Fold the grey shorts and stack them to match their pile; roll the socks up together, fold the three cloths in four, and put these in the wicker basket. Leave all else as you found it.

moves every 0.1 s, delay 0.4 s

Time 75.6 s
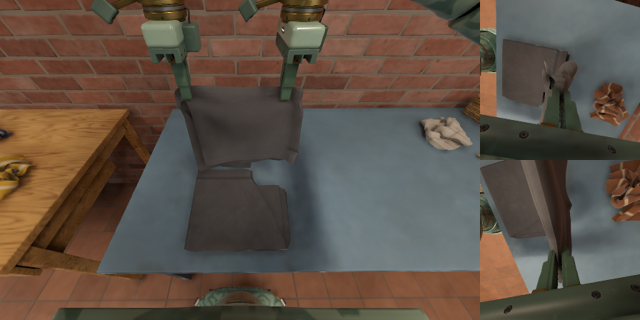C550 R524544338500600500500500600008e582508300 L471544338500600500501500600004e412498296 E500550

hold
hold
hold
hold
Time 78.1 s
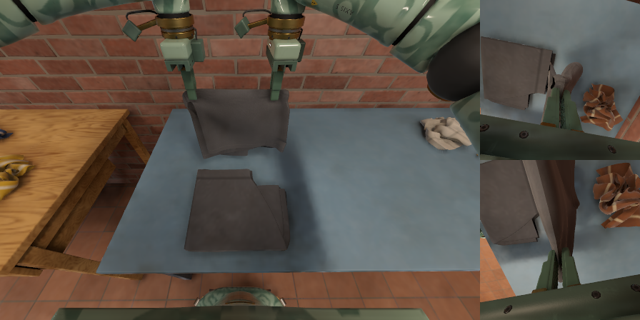C550 R522554354500600500500500600008e572517305 L469554354500600500501500600004e419507303 E500550

R500515488 L500515489
R501512482 L500512482
R501511478 L500510477
R501511475 L500510475
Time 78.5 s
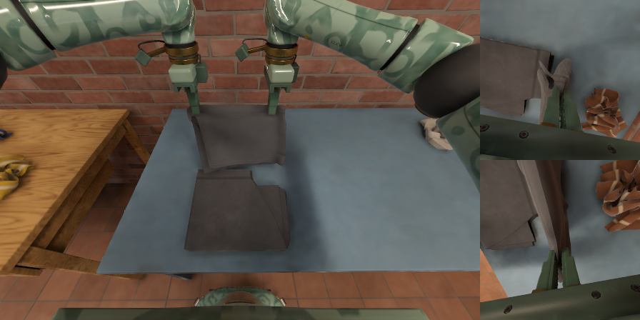C550 R522565354500600500500500600008e575524306 L469565354500600500501500600004e416513304 E500550

R500511474 L500511474
R500513473 L500513473e489499495
R501515471 L500515471
R501516468 L500516468
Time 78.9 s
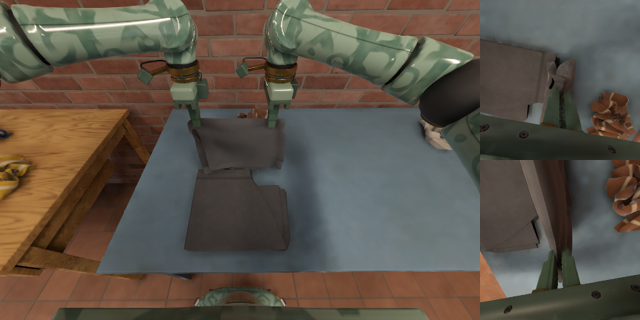C550 R522572347500600500500500600008e580528306 L469572347500600500501500600004e411516303 E500550

R500517466 L499518467
R500517467e511513496 L499518468
R501517470e511513496 L500517469
R501517472 L501516472
